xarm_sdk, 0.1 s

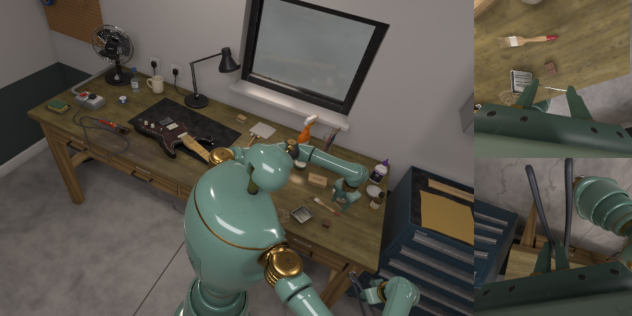R 385 -378 146, 7 32 -95, -98 20 -1, 9. L 548 -13 163, 0 0 -100, 10 -99 0, 54. Base. Camera -355 -533 1225, 38 61 -69, 90 -42 12
right.set_servo_cartesian([385.4, -378.1, 145.6, -179.7, 19.0, -101.7])
right.set_gripper_position(71)
left.set_servo_cartesian([548.4, -13.1, 163.4, 179.8, 0.1, 6.0])
left.set_gripper_position(415)
base.move(0.0, 0.0, 0.0)

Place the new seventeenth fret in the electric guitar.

right.set_servo_cartesian([334.5, -405.2, 145.9, -180.2, 18.9, -106.4])
right.set_gripper_position(3)
left.set_servo_cartesian([550.8, -15.2, 166.8, 179.8, -0.3, -6.4])
left.set_gripper_position(393)
base.move(-0.1, 0.0, 0.0)
